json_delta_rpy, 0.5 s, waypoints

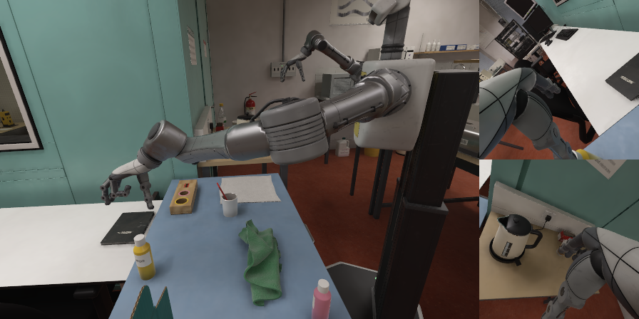R 485 -472 1291, 0 0 -100, 100 0 0, 104, tips 9 -10 133, 25 112 135, 7 113 135, -11 113 131. L 703 588 1027, 11 11 -99, -93 -35 -14, 104, tips 9 10 133, 26 -112 135, 6 -113 135, -11 -43 71. Base. Camera 153 1004 1381, 40 -84 -36, -91 -41 -4

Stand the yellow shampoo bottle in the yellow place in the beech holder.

{"right": {"position": {"x": 0.1, "y": -0.1, "z": -0.1}, "rotation": {"roll": 0.1, "pitch": 0.0, "yaw": 0.0}}, "left": {"position": {"x": -46.1, "y": 34.2, "z": -24.3}, "rotation": {"roll": -6.3, "pitch": 6.3, "yaw": 16.8}, "thumb": {"thumb_x": 0.0, "thumb_y": -0.2, "thumb_z": 0.1}, "middle": {"middle_x": 0.0, "middle_y": 0.1, "middle_z": 0.0}, "ring": {"ring_x": 0.0, "ring_y": 0.0, "ring_z": -0.1}}}
